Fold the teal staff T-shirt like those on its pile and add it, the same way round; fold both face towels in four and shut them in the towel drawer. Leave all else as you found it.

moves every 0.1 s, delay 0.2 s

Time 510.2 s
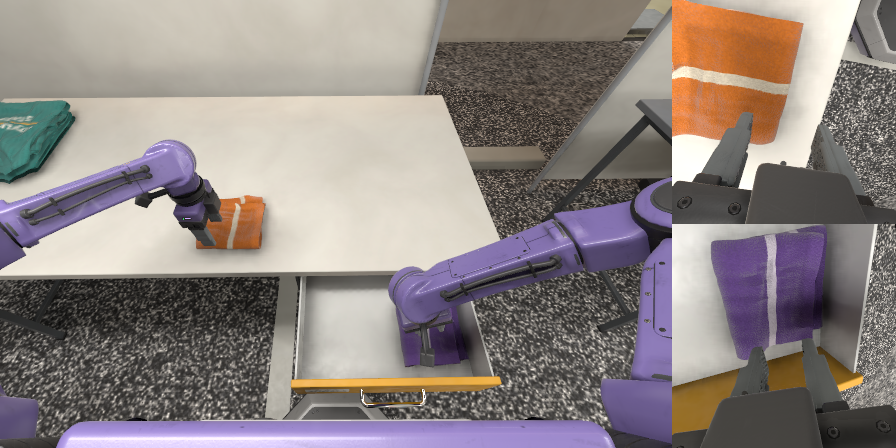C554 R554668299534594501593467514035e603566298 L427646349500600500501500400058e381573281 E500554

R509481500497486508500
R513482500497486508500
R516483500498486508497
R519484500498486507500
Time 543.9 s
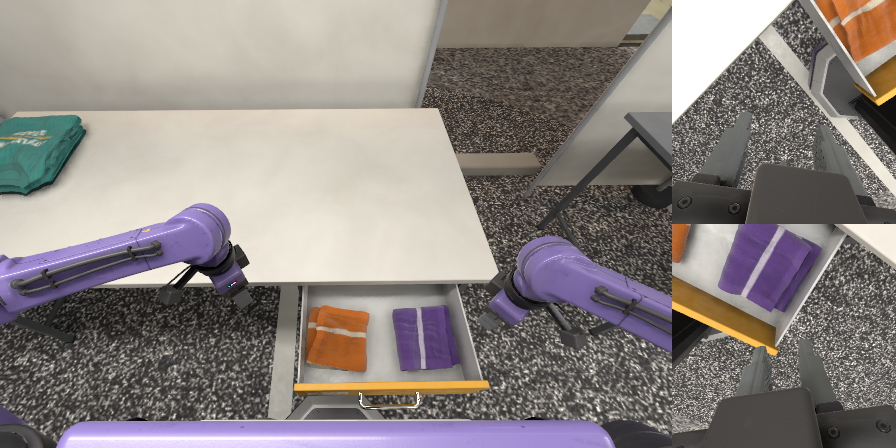C554 R579649299500600500576500565029e635579238 L449647312500600500563500422060e376584272 E500554

hold
R500499500
hold
hold
R487507499500496500500
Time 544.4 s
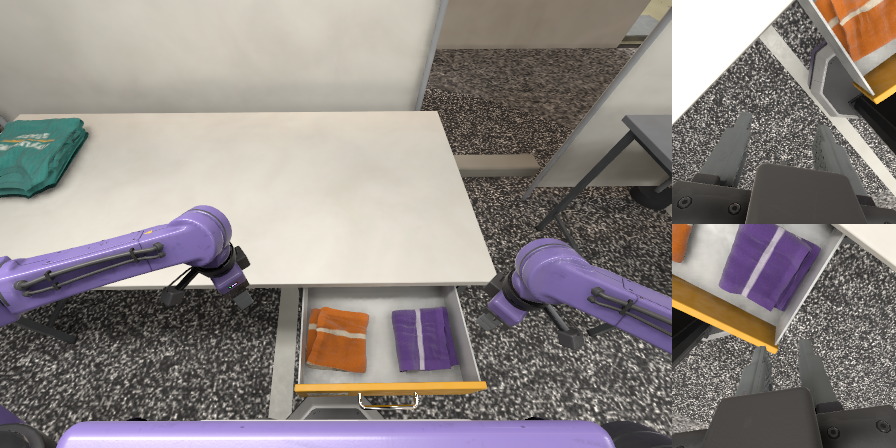C554 R579650299500600500576500565029e635578239 L449648312500600500563500422060e376584272 E500554

R474515499500491500500
R463521499500487500500e493475556
R459523499500486500500e489473564
R459523498500485501500e483476565
R460524496500485501497
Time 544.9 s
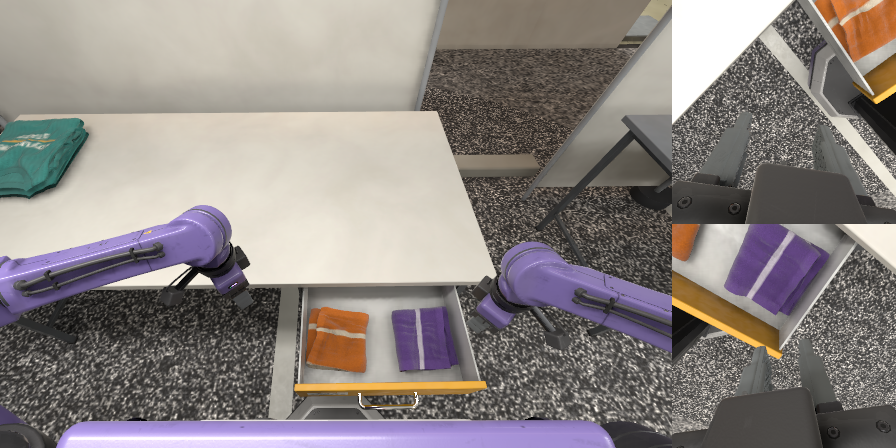C554 R573654299500600500571500570029e634574247 L448648312500600500563500422060e376584272 E500554

R461523495500485501500
R462523495500485501500
R463523495501485501500
R464523494501485501500
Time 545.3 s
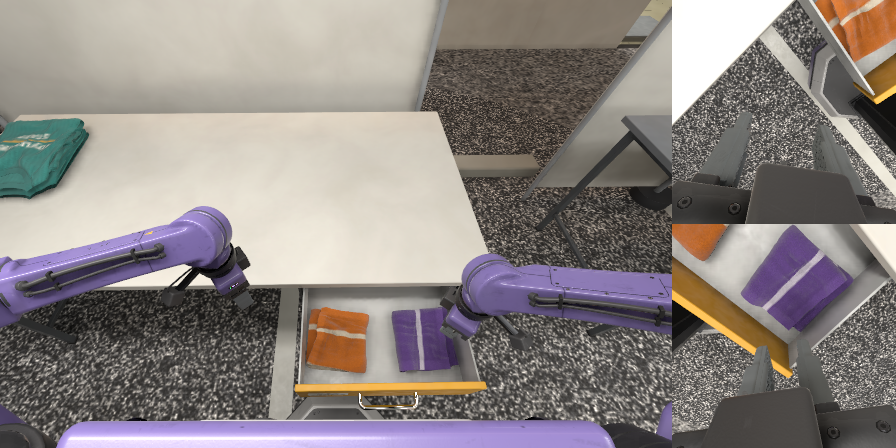C554 R561662298501600500559500581026e629568267 L449648312500600500563500422060e376584272 E500554

R465522492501486501500
R465522488500487501497e469513538
R466522484500487500497e468518535
R466522479500487500500
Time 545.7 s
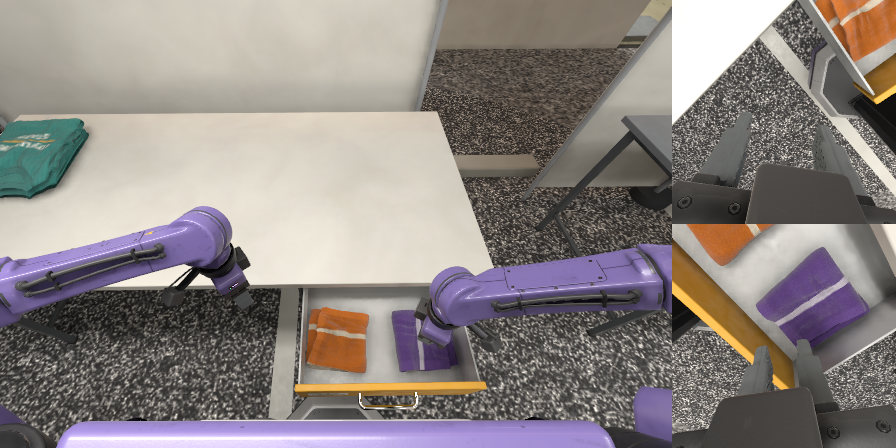C554 R550669296500600500545500589026e619568283 L449648312500600500563500422060e376584272 E500554

R468522475500487500500
R470521473500487501500
R474520471500488501500
R478518470500488501500
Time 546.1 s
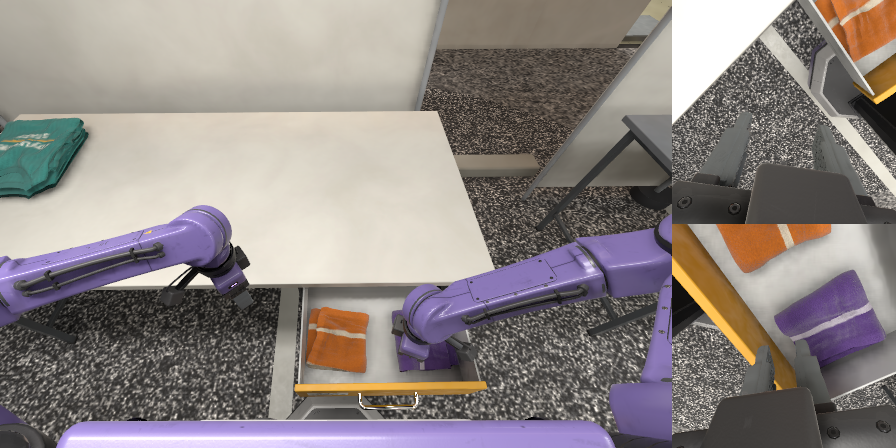C554 R539675290501600500533500595023e608573294 L449648312500600500563500422060e376584272 E500554

R483516469501489501500e478522511
R487514469501489500500e481524507
R490513468502490500500e483524505
R492512468502490500500
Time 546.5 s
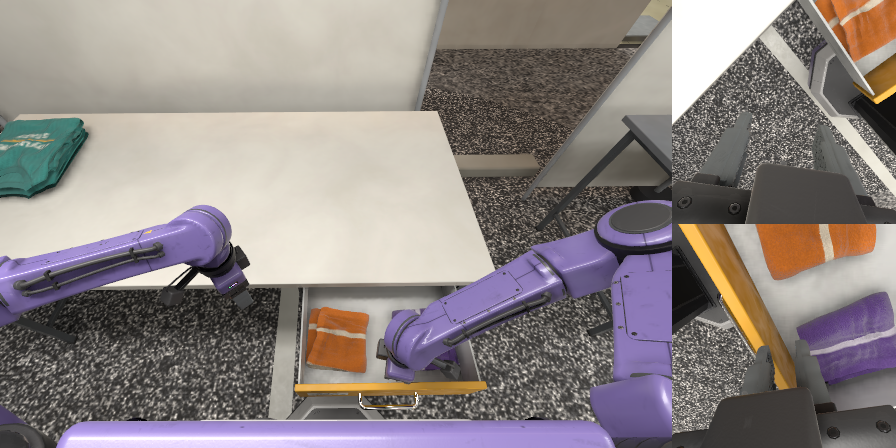C554 R532681281500600500520500598023e599580300 L449648312500600500563500422060e376584272 E500554

R494512468503491500500
R497512470503491500500
R500515472506492500500
R503518474508493500500
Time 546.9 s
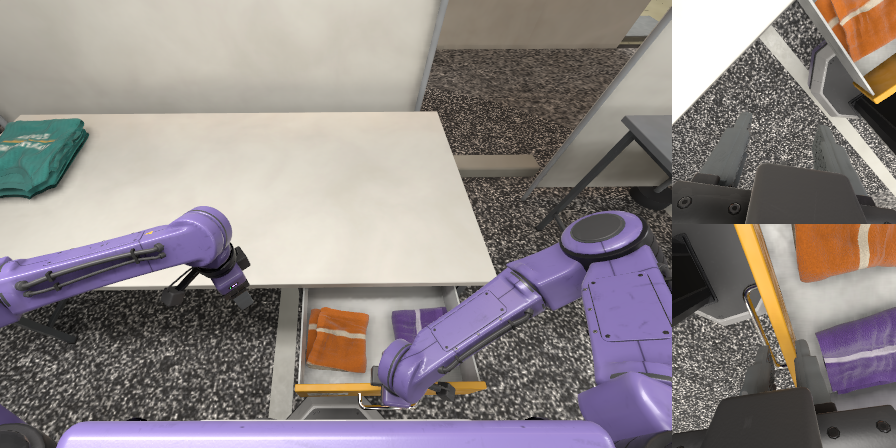C554 R529686272500600503509497600023e594588302 L449648312500600500563500422060e376584272 E500554

R505521478511495500500
R506522483512496500500
R506522489513497500500
R505522494512498500500
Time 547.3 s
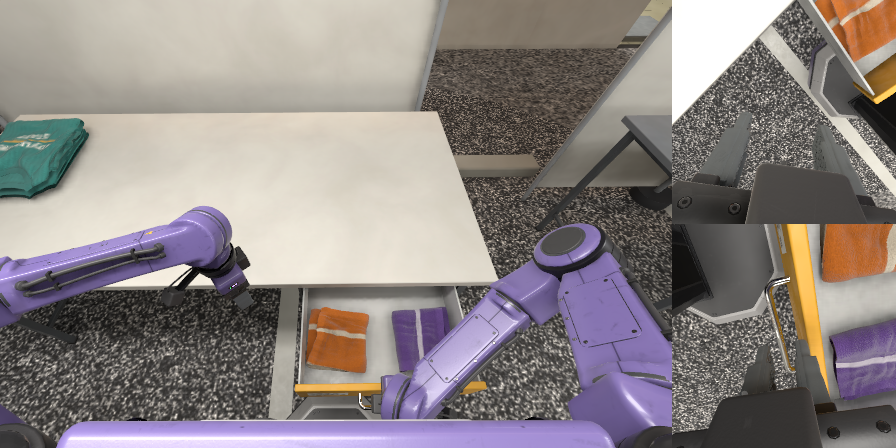C554 R530691263500600510502490599023e589596301 L449648312500600500563500422060e376584272 E500554

R504521498512499500500
R503521500511499500500e495526487
R503521501511500500500e496525486
R502520502511500500500
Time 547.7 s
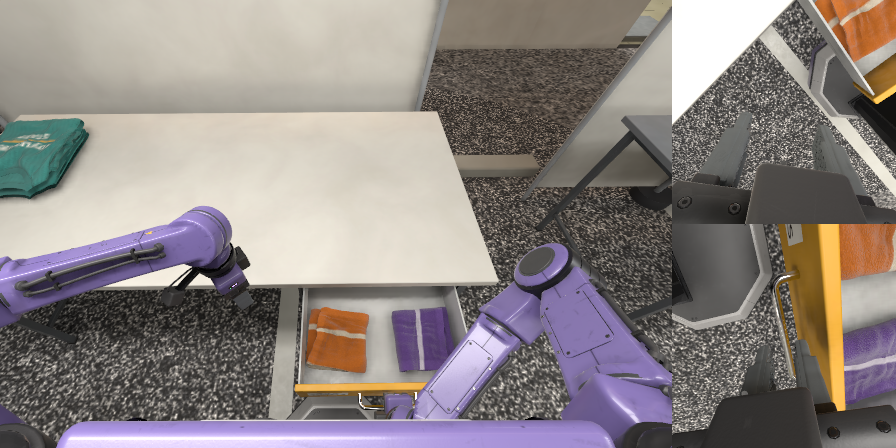C554 R531698261500597523499477597023e586605299 L449648312500600500563500422060e376584272 E500554

R502515501
R501509501505500501500
hold
R500501500
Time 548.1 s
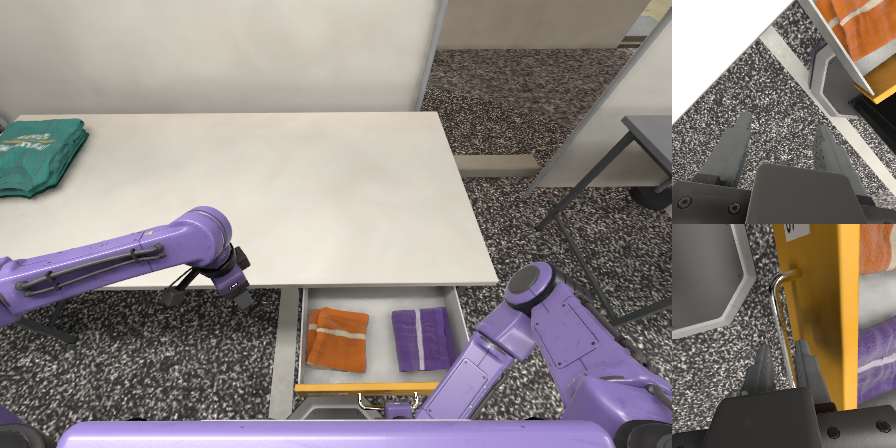C554 R532704261500594534499466594023e584612295 L448648312500600500563500422060e376584272 E500554

R500500500500500500500
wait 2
R500504502
R500509504
R500514506
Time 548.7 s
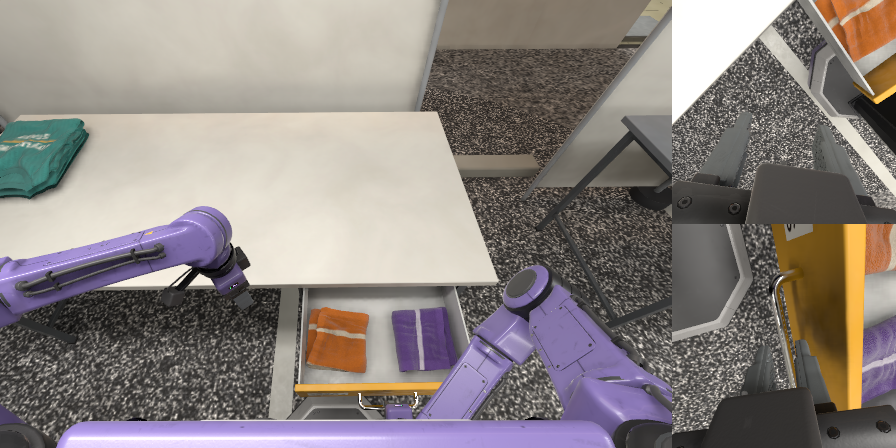C554 R532705261499593536499464593023e584613294 L449648312500600500563500422060e376584272 E500554

R500516506
R500516506
R500515505
R500511504
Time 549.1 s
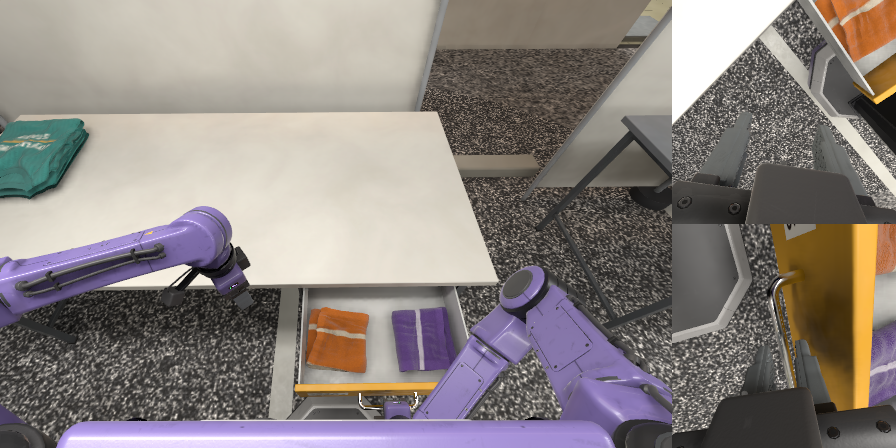C554 R532709263499593536499464593023e583614294 L449648312500600500563500422060e376584272 E500554

hold
hold
hold
hold
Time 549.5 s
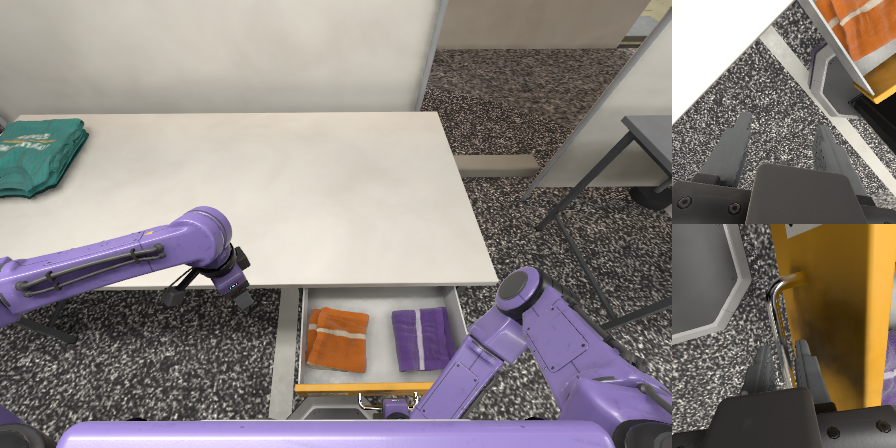C554 R532713264499593536499464593023e581614294 L449648312500600500563500422060e376584272 E500554

R500500500500500500477
hold
hold
hold
hold
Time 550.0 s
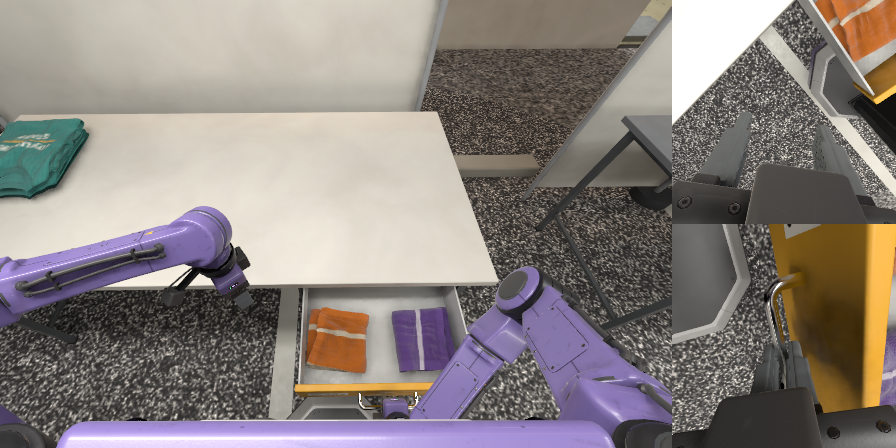C554 R532713264499593536498464593010e581614294 L449649312500600500563500422060e376584272 E500554

hold
R500500502
R500500505501501500500
R500500509502501500500
R500500513503501500500
R500500518504501500500
R500500521505501500500
R500500523506501500500
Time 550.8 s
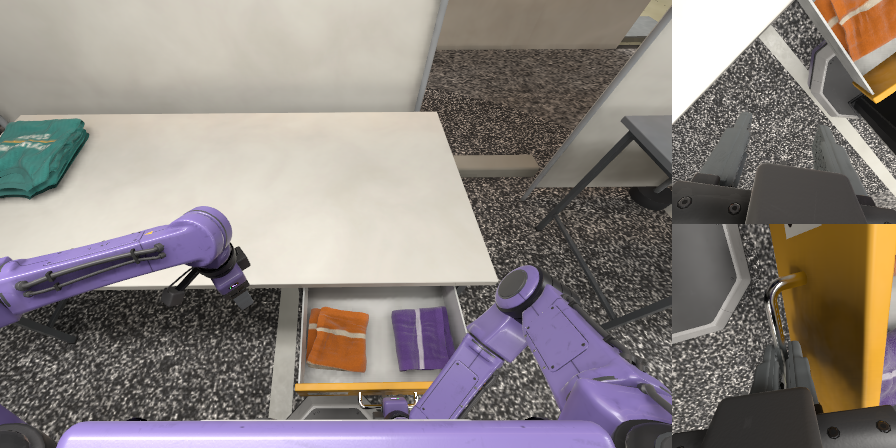C554 R532713266499593536498464593010e581614295 L449648312500600500563500422060e376584272 E500554

R500500525506501500500
R500500527507501500500
R500500529507501500500
R500500530507501500500
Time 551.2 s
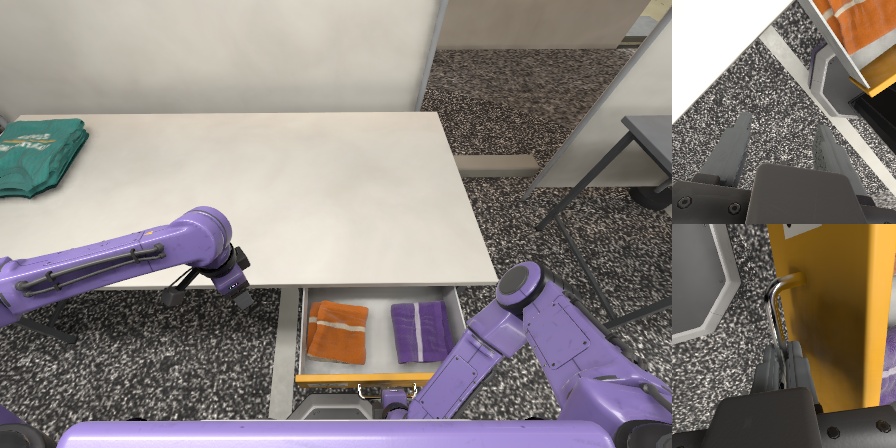C554 R532713271499592539498461592010e581612296 L449648312500600500563500422060e376584272 E500554

R500500531507501500500
R500500532507501500500e502496502
R500500533508501500500
R500500534508501500500
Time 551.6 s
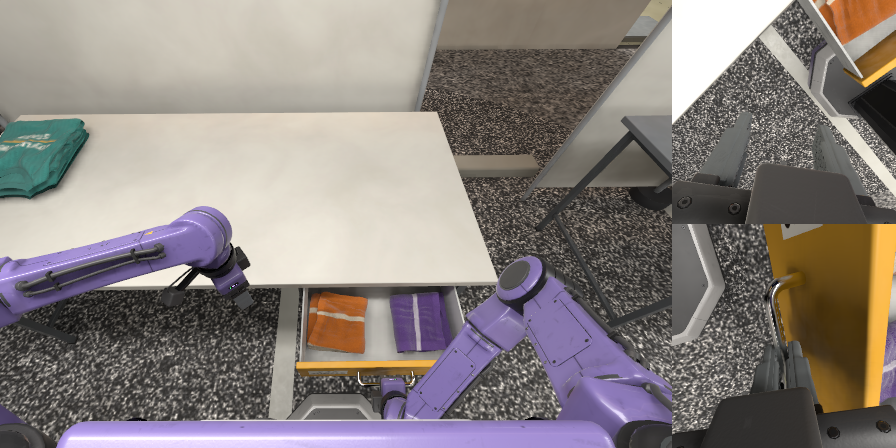C554 R532713278499590544498456590010e581610297 L449648312500600500563500422060e376584272 E500554

R500499534508501500500
R500499535508501500500
R500499536508501500500
R500499536508501500500
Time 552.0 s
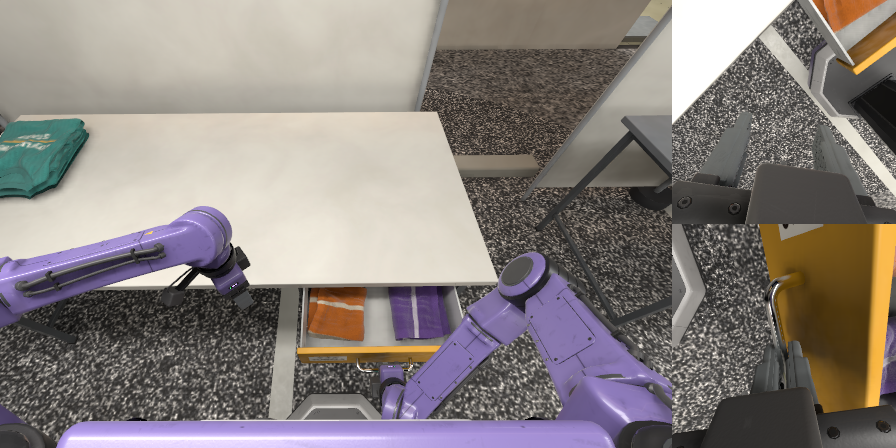C554 R532713287499587550498450587010e581609298 L449648312500600500563500422060e376584272 E500554

R500499536508501500500
R500499535508501500500
R500499535509501500500
R500499535509501500500
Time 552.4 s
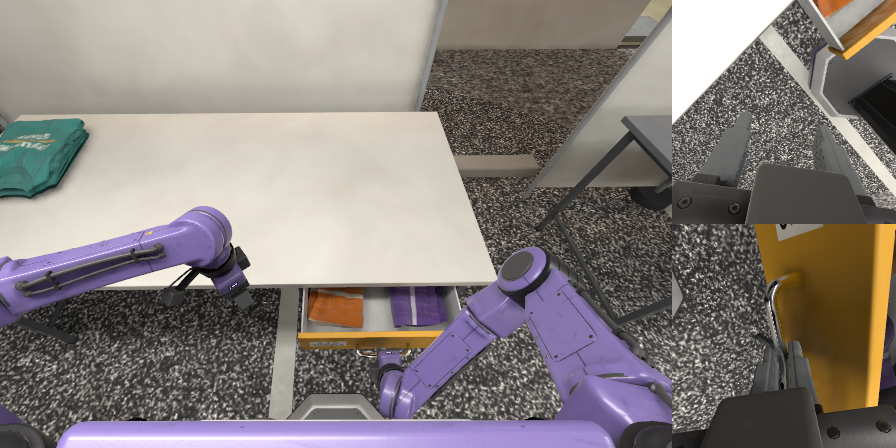C554 R532712296499583555498445583010e580607300 L449648312500600500563500422060e376584272 E500554

R500499535508501500500
R500499534508501500500
R500499533507501500500e500499501
R500499531507501501500
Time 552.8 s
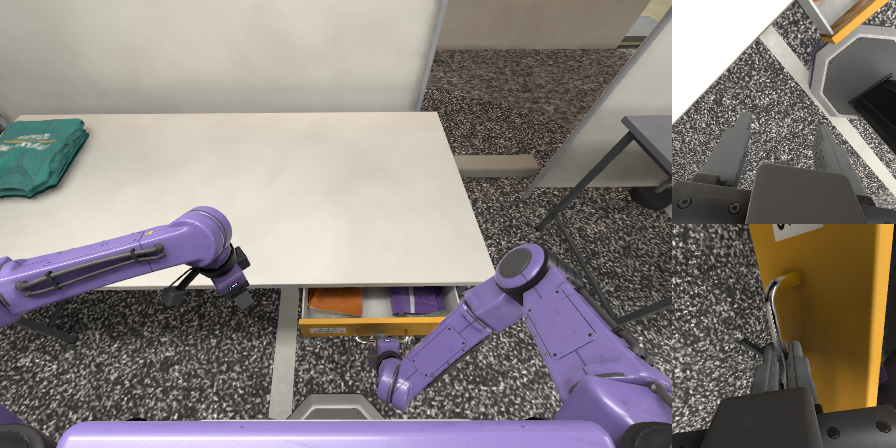C554 R531712305499579561498439579010e579606301 L449648312500600500563500422060e376584272 E500554

R500498530507501501500
R500498529507501501500
R500498528507501500500
R500498526506501500500
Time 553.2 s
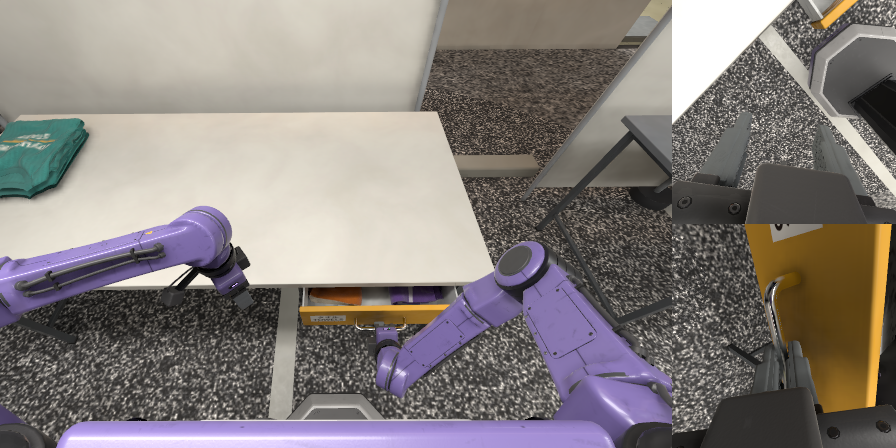C554 R531712314499575566498434575010e579605301 L449648312500600500563500422060e376584272 E500554

R500498524506501500500e491497503
R500498522505501500500e488495505
R500498521e487495505
R500498519e490494505
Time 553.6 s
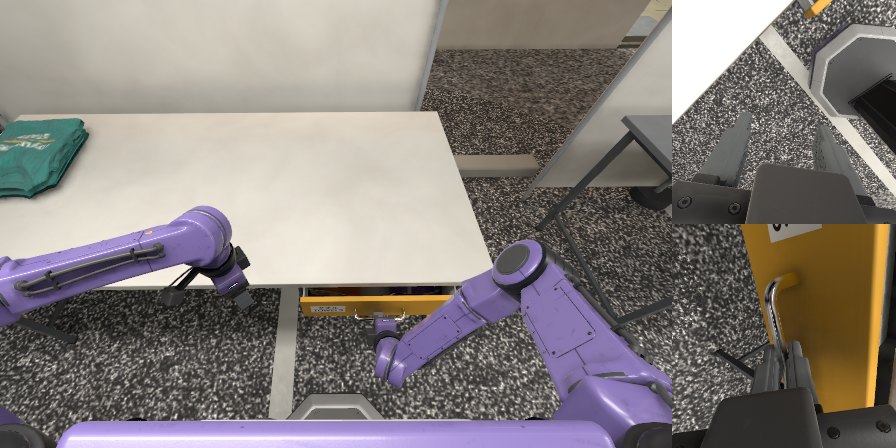C554 R531712320498572569499431572010e578605302 L449648312500600500563500422060e376584272 E500554

R500498516
R500498514
R500498513
R500498511
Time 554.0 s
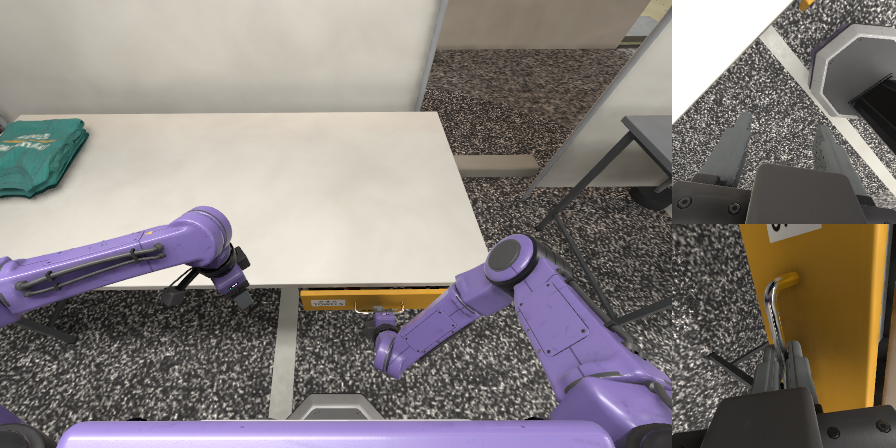C554 R531712325498571570499430571010e574603303 L449648312500600500563500422060e376584272 E500554

R500498511
hold
hold
hold
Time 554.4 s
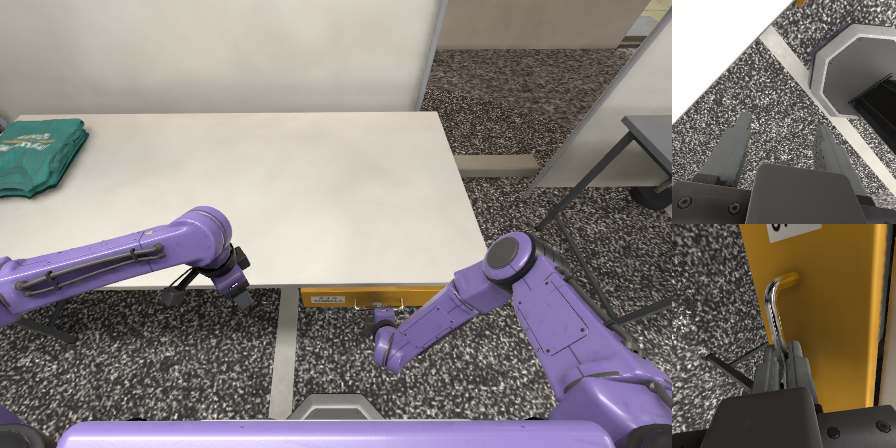C554 R531712327498571570499429571010e574602304 L449648312500600500563500422060e376584272 E500554

hold
R500498507
R500498508
R500498509
R500498509
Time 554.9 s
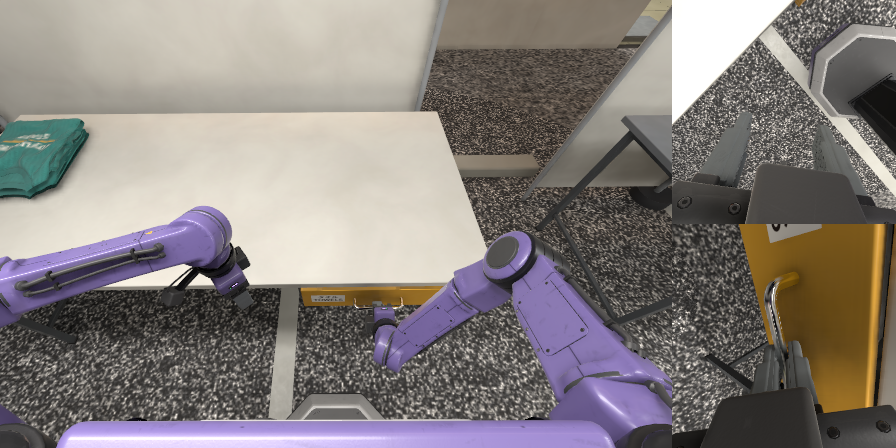C554 R531712328498571571499429571010e573602304 L449648312500600500563500422060e376584272 E500554

R500498508
hold
hold
hold
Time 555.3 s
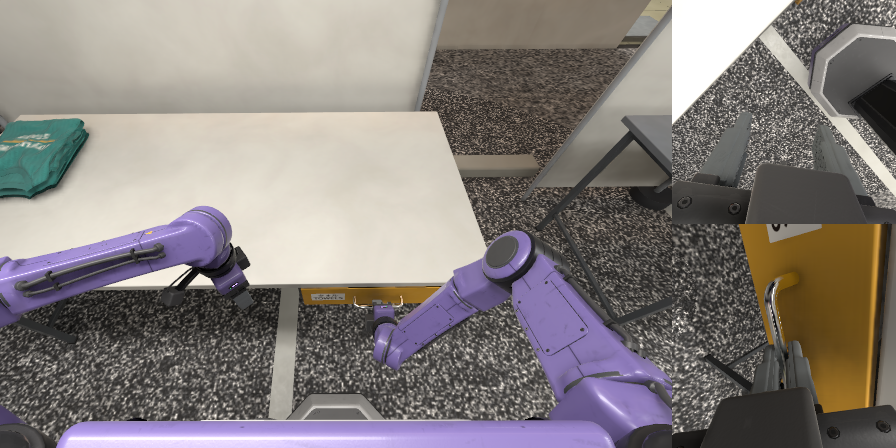C554 R531712329499571571498429571010e573601304 L448648312500600500563500422060e376584272 E500554

R500498507
R500498508
R500498509
hold
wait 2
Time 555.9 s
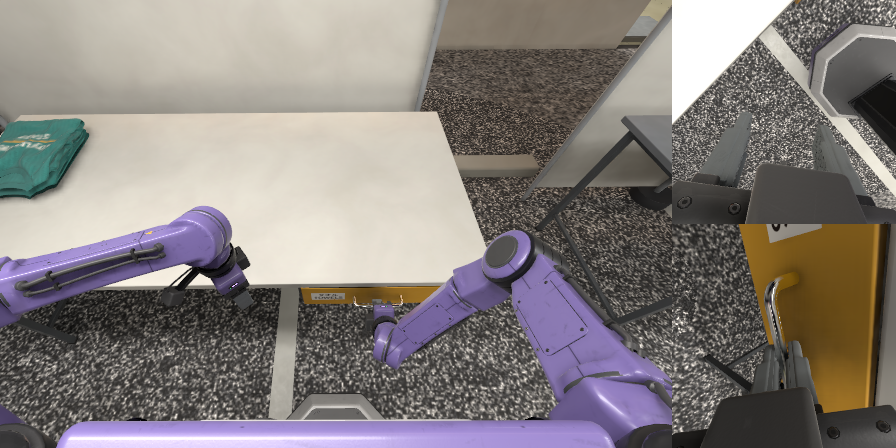C554 R531712330499571571498429571010e573601304 L448648312500600500563500422060e376584272 E500554

R500498504
R500498501502501500513
R500498500
R501500497
hold
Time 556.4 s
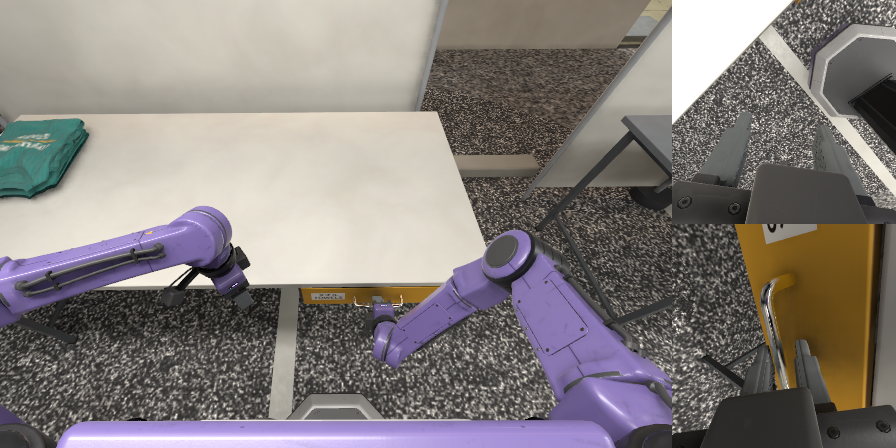C554 R531712330499570571499429570023e573601304 L449648312500600500563500422060e376584272 E500554

R501499497
R500494492
R500488487
R500483483
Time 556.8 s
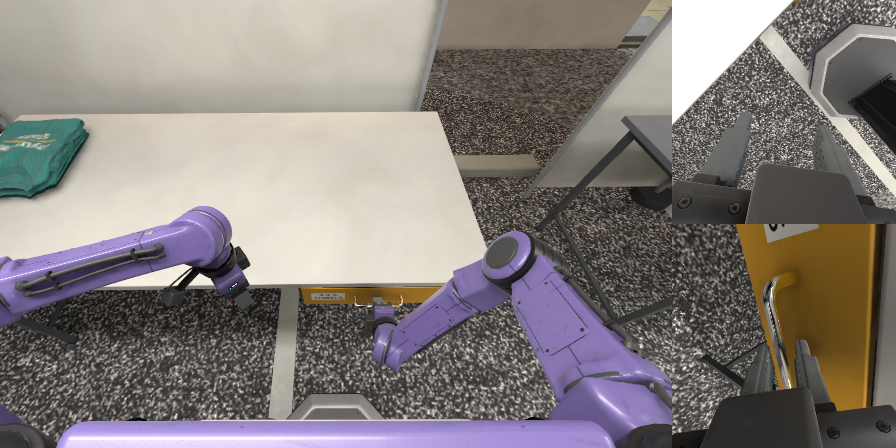C554 R531712329499570572499428570023e573602304 L449648312500600500563500422060e376584272 E500554

R500481481500500500505
R500481481499500500500
R500482481498500500507
R500482483498500500500
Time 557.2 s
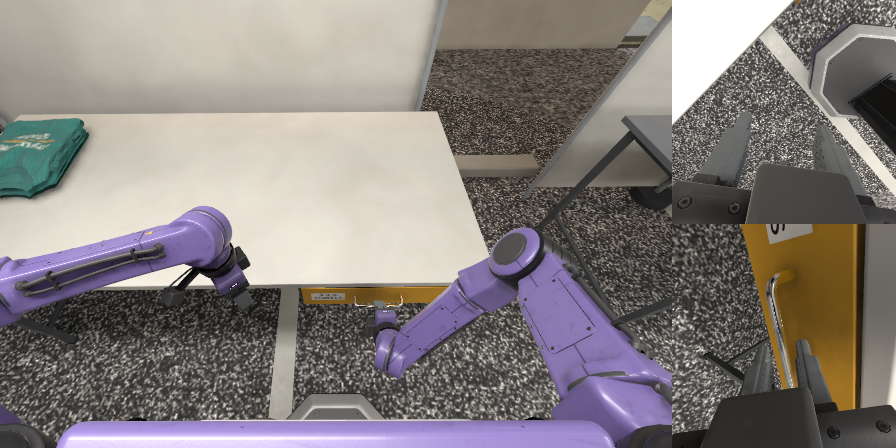C554 R531707324499570572499428570028e575600304 L449648312500600500563500422060e376584272 E500554

R500482484497500500504
R500482484497500500500
R501482484497500500504
R501482484495501501500
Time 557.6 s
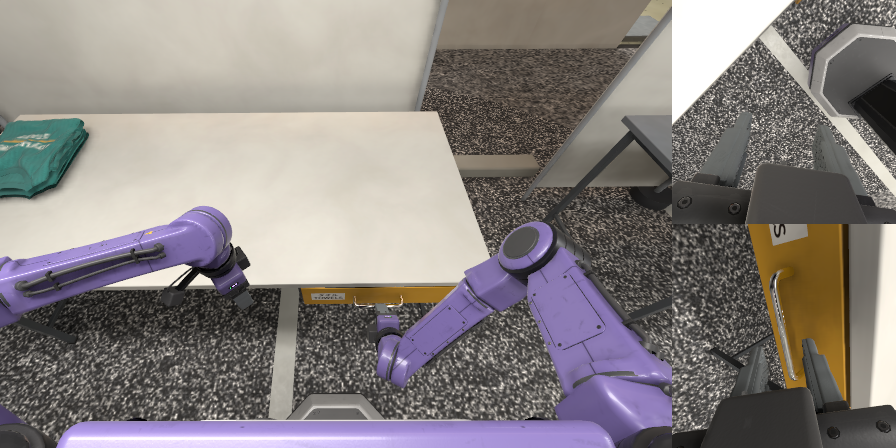C554 R531700318499572569499431572035e579596305 L449648312500600500563500422060e376584272 E500554

R503482485492502501504
R505481486490504502500
R507481485489504502505e518478500
R511480485488504502500
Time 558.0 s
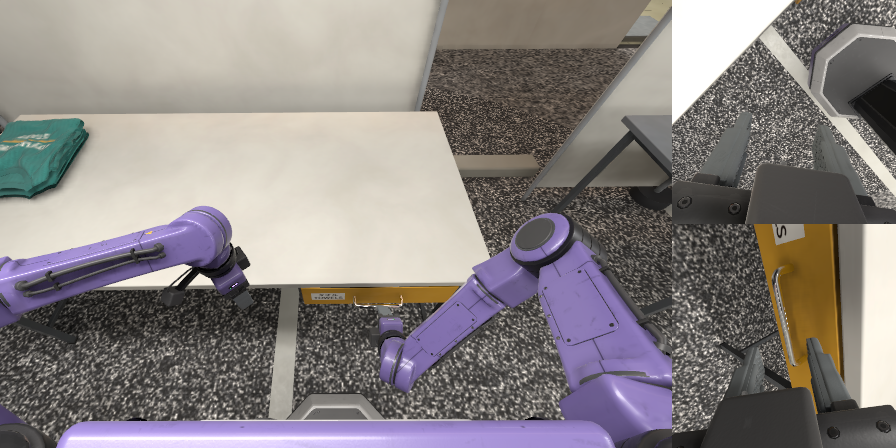C554 R532696314499576565500435576043e581593305 L449648312500600500563500422060e376584272 E500554

R514480486488504502504
R517480487488504502500
R519480486489504502505
R521480486489504502500
